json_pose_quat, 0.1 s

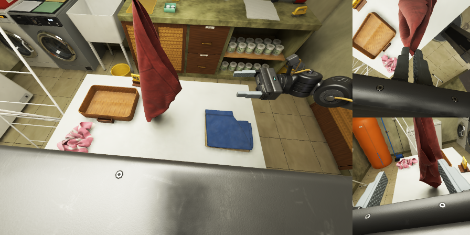R 459 -192 460, 0 100 -9, 100 0 0, 85. L 511 144 698, 0 0 -100, -87 -50 0, 9. Base. Head 5 62. Camera 114 5 815, 47 4 -88, 9 -100 0
{"right": {"position": [0.459, -0.192, 0.460], "rotation": [0.478, -0.523, -0.523, -0.475], "gripper": 0.085}, "left": {"position": [0.511, 0.144, 0.698], "rotation": [0.001, 0.865, -0.502, -0.001], "gripper": 0.009}, "base": [0.000, 0.000, 0.000], "head": [0.086, 1.083]}

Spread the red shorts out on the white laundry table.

{"right": {"position": [0.460, -0.191, 0.466], "rotation": [0.486, -0.513, -0.515, -0.485], "gripper": 0.081}, "left": {"position": [0.510, 0.142, 0.701], "rotation": [0.001, 0.820, -0.572, -0.002], "gripper": 0.005}, "head": [0.084, 1.083]}
